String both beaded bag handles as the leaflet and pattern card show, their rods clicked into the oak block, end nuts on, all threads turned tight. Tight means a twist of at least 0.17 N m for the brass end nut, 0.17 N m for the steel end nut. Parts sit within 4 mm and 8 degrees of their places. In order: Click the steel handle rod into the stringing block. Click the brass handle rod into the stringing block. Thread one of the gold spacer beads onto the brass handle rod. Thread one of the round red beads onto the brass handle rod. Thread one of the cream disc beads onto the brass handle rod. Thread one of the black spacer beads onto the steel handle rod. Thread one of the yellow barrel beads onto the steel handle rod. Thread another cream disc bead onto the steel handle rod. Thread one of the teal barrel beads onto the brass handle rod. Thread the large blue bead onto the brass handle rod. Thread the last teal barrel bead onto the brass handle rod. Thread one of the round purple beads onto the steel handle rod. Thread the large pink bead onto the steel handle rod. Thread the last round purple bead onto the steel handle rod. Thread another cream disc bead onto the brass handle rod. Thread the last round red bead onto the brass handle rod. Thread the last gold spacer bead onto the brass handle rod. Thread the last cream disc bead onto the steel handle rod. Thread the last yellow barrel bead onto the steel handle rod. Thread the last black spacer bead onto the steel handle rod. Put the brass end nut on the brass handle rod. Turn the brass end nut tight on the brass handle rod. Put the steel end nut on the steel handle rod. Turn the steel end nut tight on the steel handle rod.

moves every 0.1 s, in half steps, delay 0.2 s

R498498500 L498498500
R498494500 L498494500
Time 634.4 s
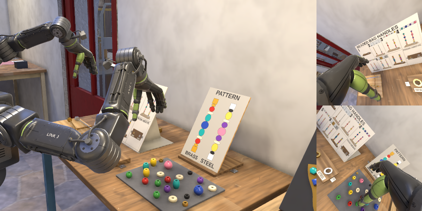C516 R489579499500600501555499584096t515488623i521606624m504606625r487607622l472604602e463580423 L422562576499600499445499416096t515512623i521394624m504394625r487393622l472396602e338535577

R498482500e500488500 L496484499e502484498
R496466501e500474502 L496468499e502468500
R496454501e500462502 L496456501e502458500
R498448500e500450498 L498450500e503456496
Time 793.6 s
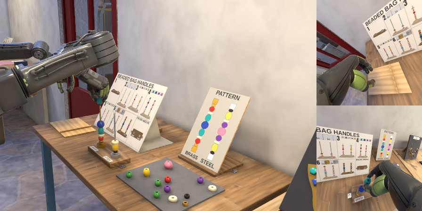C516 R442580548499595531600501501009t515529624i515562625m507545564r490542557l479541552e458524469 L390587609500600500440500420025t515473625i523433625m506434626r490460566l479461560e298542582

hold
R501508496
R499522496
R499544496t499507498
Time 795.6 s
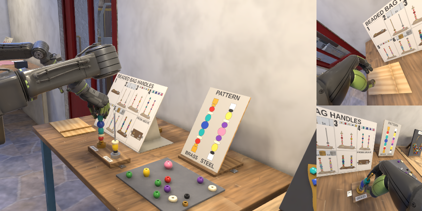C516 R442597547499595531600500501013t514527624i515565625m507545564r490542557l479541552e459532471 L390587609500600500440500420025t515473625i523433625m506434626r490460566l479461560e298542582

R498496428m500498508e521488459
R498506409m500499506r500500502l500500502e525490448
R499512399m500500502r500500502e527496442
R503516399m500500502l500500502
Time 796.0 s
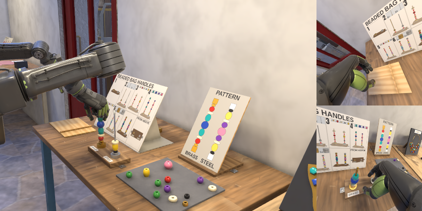C516 R442596534499595531600500501020t515523624i515571625m507543571r490541561l478540555e463530464 L390587609500600500440500420025t515473625i523433625m506434626r490460566l479461560e298542582

R520520407r500500502
R542520418r500500502l500500502
R561522425r500500502e525512398
R574522432e518512389
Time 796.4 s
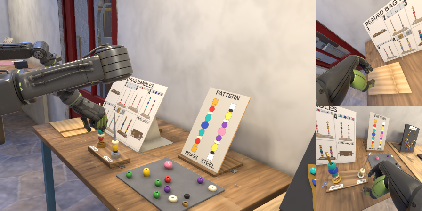C516 R446601511499595532600500501020t515522624i515572625m507543574r490541564l478540558e471532444 L390587609500600500440500420025t515473625i523433625m506434626r490460566l479461560e298542582

R580522435r500499501e511518382
R580522437r500499501l501499501e499520387
R580522437e491522388
R580522437
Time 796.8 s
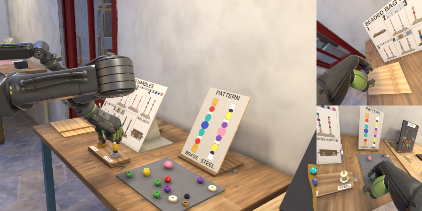C516 R462605499499595531600501501020t515522624i515572625m507543574r490541565l478540559e474535425 L390587609500600500440500420025t515473625i523433625m506434626r490460566l479461560e298542582

R580522437e476538396
R580522437
R580522437
R579522439
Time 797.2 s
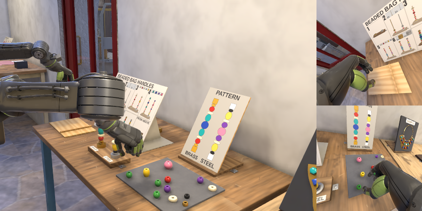C516 R480611485499595531600500501020t515522624i515572625m507543574r490540566l479539559e470541400 L390587609500600500440500420025t515473625i523433625m506434626r490460566l479461560e298542582

R581520439
R579520439
R568524447
R553526459
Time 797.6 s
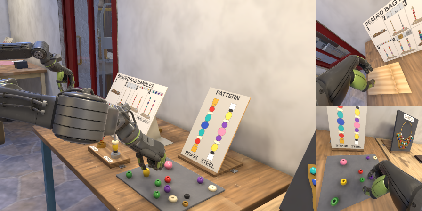C516 R498616471499595531600500501020t515522624i515572625m507543574r490540566l479539559e463546385 L390587609500600500440500420025t515473625i523433625m506434626r490460566l479461560e298542582

R533522477
R513516490
R502508498
hold
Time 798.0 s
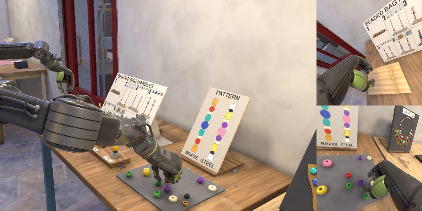C516 R509622464499595531600501501020t515522624i515572625m507543574r490540566l479539559e461548381 L390587609500600500440500420025t515473625i523433625m506434626r490460566l479461560e298542582

hold
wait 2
R498498502
R497496504
hold
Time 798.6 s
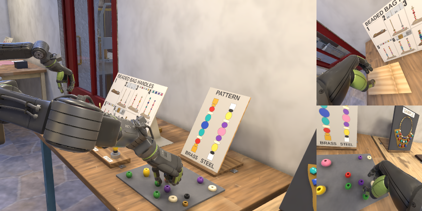C516 R509623464500595531600500501020t515522624i515572625m507543574r490540566l479539559e461549381 L390587609500600500440500420025t515473625i523433625m506434626r490460566l479461560e298542582

hold
R500498498
hold
R498500500
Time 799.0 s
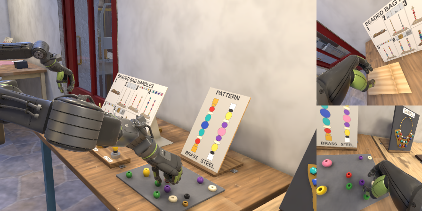C516 R509622464500595531600500501020t515522624i515572625m507543574r490540566l479539559e461549381 L390587609500600500440500420025t515473625i523433625m506434626r490460566l479461560e298542582

R499504506
R499512510
R500522514
R500528514
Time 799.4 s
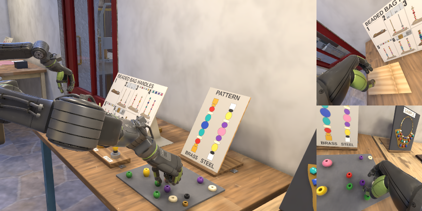C516 R509623465500595531600500501020t515522624i515572625m507543574r490540566l479539559e462549382 L390587609500600500440500420025t515473625i523433625m506434626r490460566l479461560e298542582

R499528508
R498520502
R500510500
R498504500
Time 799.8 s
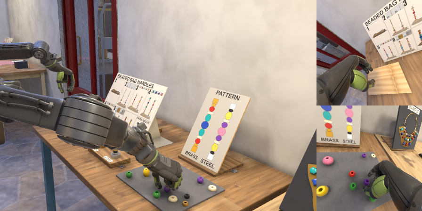C516 R509630468499595530600500501020t515522624i515572625m507543574r490540566l479539559e464549387 L390587609500600500440500420025t515473625i523433625m506434626r490460566l479461560e298542582

hold
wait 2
R500498498t500504500i500495500
hold
Rt500504500i500495500
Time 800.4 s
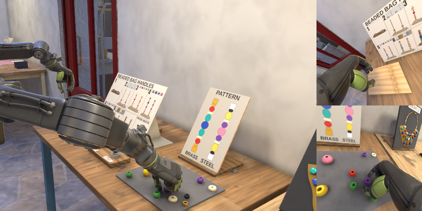C516 R509631468500595531600500501020t515523624i515571625m507543574r490540566l479539559e465550388 L390587609500600500440500420025t515473625i523433625m506434626r490460566l479461560e298542582

Rt500503500i500495500
Rt500503500i500495500
Rt500503500i500494500
Rt500504500i500496500
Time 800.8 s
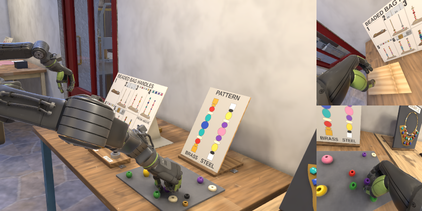C516 R509631468500595531600500501012t515527624i515565626m507543574r490540566l479539559e465550387 L390587609500600500440500420025t515473625i523433625m506434626r490460566l479461560e298542582

Rt500503499i501495498
Rt500507498i501492497m500500498r500500498l500500498
Rt501511497i502489496m500500497r500500497
Rt501512497m500500497l501500497
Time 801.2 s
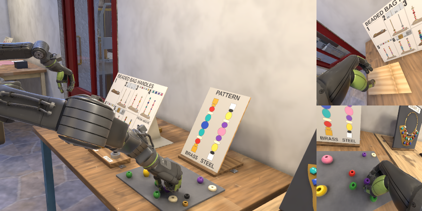C516 R509631468500595531600500501010t515528625i515563626m507543574r490540566l479539559e465550387 L390587609500600500440500420025t515473625i523433625m506434626r490460566l479461560e298542582

Rt501512497m500500497r500500497
Rt501508498i501494498m500500497r500500497l501501498
Rt501505499i500496499m500500497r500500497l500500498
Rm500500497r500500497l500500498
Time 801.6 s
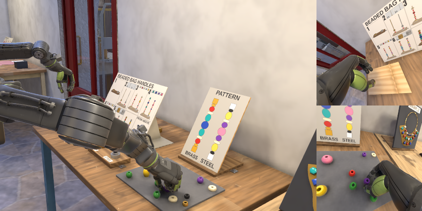C516 R509631468500595531600500501009t515529624i516561625m507543571r490540563l479539556e465550387 L390587609500600500440500420025t515473625i523433625m506434626r490460566l479461560e298542582

Rm500500497r499501498l500501498
Rm500501498
hold
hold
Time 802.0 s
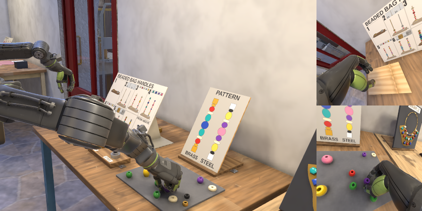C516 R509631468500595531600500501010t515529624i515562625m507544566r490541559l479541553e465550387 L390587609500600500440500420025t515473625i523433625m506434626r490460566l479461560e298542582

R498490500
R498480500t500504499m500500501r500501500
R494466503i500496499r500501501l500500501
R487454510m500499502
R473446524
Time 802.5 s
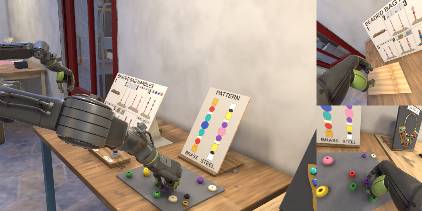C516 R509628468500595531600500501010t515528624i515562625m507544566r490541559l479541553e465550387 L390587609500600500440500420025t515473625i523433625m506434626r490460566l479461560e298542582

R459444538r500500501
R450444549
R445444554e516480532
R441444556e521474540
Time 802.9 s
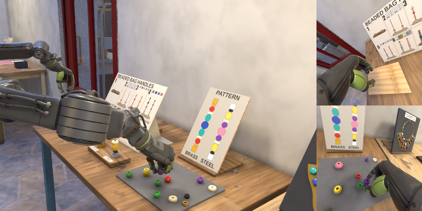C516 R502617474500595531600500501009t515528624i515562625m507543568r490541560l478541554e464548387 L390587609500600500440500420025t515473625i523433625m506434626r490460566l479461560e298542582

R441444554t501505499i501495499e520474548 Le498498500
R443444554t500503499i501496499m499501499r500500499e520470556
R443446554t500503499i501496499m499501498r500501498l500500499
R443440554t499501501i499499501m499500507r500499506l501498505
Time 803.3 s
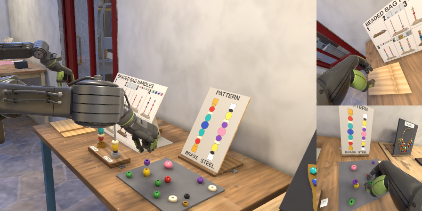C516 R489605487500595531600500501003t516533623i516558624m507543568r490541560l478541554e469543395 L390587609500600500440500420025t515473625i523433625m506434626r490460566l479461560e298541582

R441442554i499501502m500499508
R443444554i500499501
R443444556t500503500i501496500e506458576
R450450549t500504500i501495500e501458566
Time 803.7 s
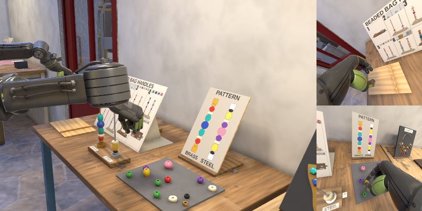C516 R477592499500595531600500501001t515534624i516557626m506543574r490540565l479539559e472536409 L390587609500600500440500420025t515473625i523433625m506434626r490460566l479461560e298542582

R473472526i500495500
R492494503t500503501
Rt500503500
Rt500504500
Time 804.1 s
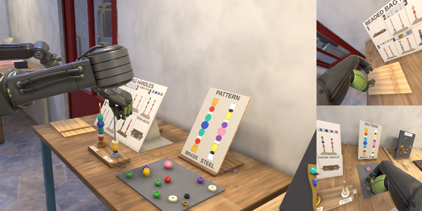C516 R468585508500595531600500501000t515538624i517552626m506543574r490540566l479539559e472529422 L389587609500600500440500420025t515473625i523433625m506434626r490460566l479461560e298542582

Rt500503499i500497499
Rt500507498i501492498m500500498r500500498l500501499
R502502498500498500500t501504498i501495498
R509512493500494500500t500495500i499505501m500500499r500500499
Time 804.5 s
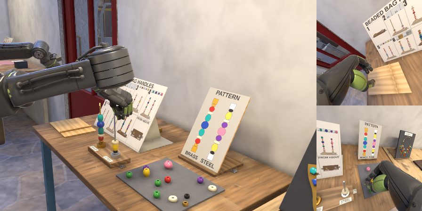C516 R468585507500595531600500501000t515539624i517551626m506543574r490540566l479539559e472529422 L390587609500600500440500420025t515473625i523433625m506434626r490460566l479461560e298542582

R520526487500486500500t500487500i498518501m500500501r500500501l500500501
R530544484500476500500t500485500i498522501r500500502
R540554483502472500500i499518500
R544560480502470500500i499508499
